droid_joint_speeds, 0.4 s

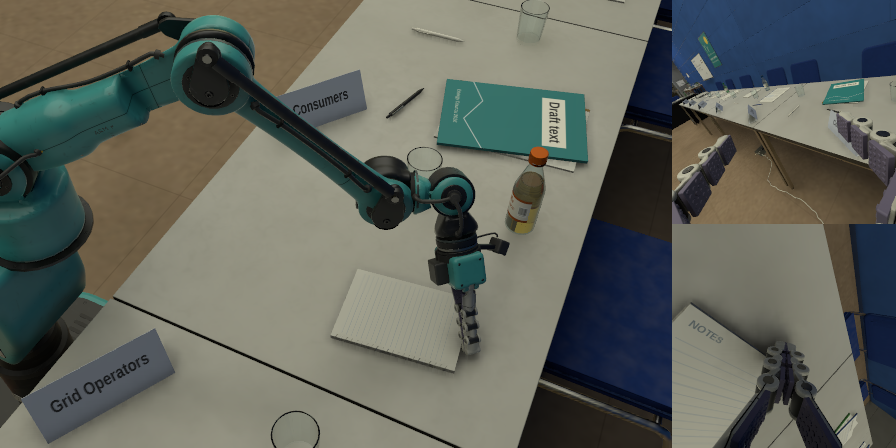R joints 64 66 136 -32 81 166, 218 -860 20, -40 -38 -83, -61 -57 55, 0. L joints -2 16 155 79 44 90, 550 -14 336, 70 -70 -14, -72 -68 -14, 116. Torso joints 122. Camera -416 -935 992, 59 30 -75, 43 -90 -1

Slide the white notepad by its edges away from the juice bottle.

[-0.11, -0.22, 0.29, 0.07, 0.02, 0.02, 1.00, 0.00, 0.00, 0.00, 0.00, 0.00, 0.00, 0.00, 0.000]
